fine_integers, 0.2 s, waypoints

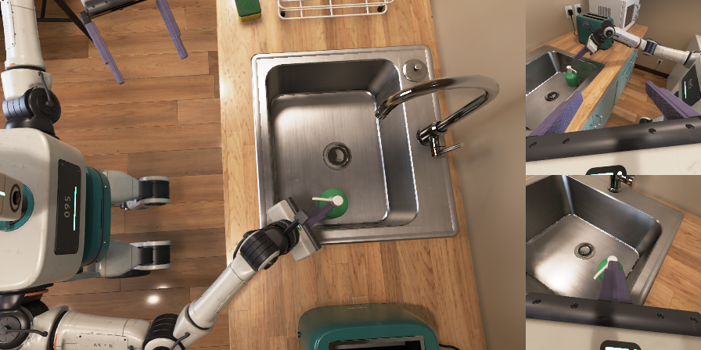R 733 -31 211, 65 33 -69, 46 -89 0, 0. L 368 268 420, 32 -82 -47, -86 -46 21, 128. Camera 573 -99 1094, 1 18 -98, 100 -6 0
73332,-3076,21068,-26472,-6393,-11440,0,36767,26794,41972,19872,-10244,10034,12800

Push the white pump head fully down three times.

76198,-1466,19996,-26471,-6390,-11486,19,36771,26800,41970,19869,-10246,10032,12800
